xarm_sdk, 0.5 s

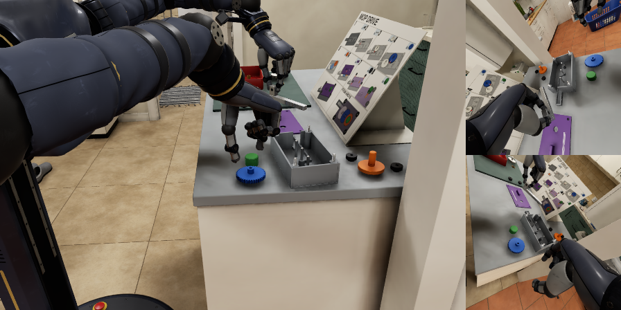R 452 -106 1006, 0 0 -100, 69 72 0, 27, tips 15 17 124, 15 75 125, 6 43 74, -10 41 66, -21 39 59. L 509 247 1011, 1 -1 -100, -71 70 -2, 3, tips 15 -35 124, 16 -61 126, 7 -45 63, -10 -43 56, -22 -42 51. Base. Camera 470 -685 1286, -7 89 -45, 100 6 -4
right.set_servo_cartesian([451.9, -106.4, 1006.1, 179.9, 0.2, 136.1])
right.set_gripper_position(237)
right.move_thumb(15.3, 17.5, 124.4)
right.move_index(15.2, 75.4, 125.2)
right.move_middle(6.5, 43.1, 73.7)
right.move_ring(-9.8, 40.6, 65.6)
right.move_little(-21.5, 39.3, 59.4)
left.set_servo_cartesian([509.4, 246.7, 1011.2, -179.1, 0.2, -134.4])
left.set_gripper_position(30)
left.move_thumb(14.8, -34.6, 124.1)
left.move_index(15.6, -60.6, 125.6)
left.move_middle(6.6, -45.4, 62.9)
left.move_ring(-10.1, -43.2, 55.8)
left.move_little(-22.0, -42.3, 50.6)
base.move(0.0, 0.0, 0.0)

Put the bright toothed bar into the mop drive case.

right.set_servo_cartesian([452.1, -106.7, 1005.9, 179.9, 0.2, 136.1])
right.set_gripper_position(235)
right.move_thumb(15.2, 17.6, 124.4)
right.move_index(15.2, 75.2, 125.2)
right.move_middle(6.5, 43.4, 73.5)
right.move_little(-21.1, 38.5, 58.9)
left.set_servo_cartesian([553.9, 186.2, 983.6, -178.0, 0.3, -167.6])
left.set_gripper_position(0)
left.move_thumb(19.9, -68.1, 107.4)
left.move_index(22.0, -26.5, 108.4)
left.move_middle(6.6, -44.5, 63.5)
left.move_ring(-10.2, -43.4, 55.7)
left.move_little(-21.7, -42.3, 50.5)
